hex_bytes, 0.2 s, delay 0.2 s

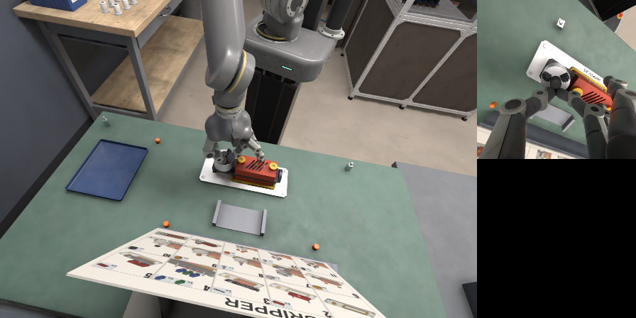R 14 533 398, 3 100 -1, 95 -3 32, 1, tips 0 -15 175, 30 94 176, 0 10 177, -30 94 177. Base. Camera 641, 7 80 59, 100 -9 0

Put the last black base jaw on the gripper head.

80280C7AF800800800F008007D9802800800800800829804800800800800800800
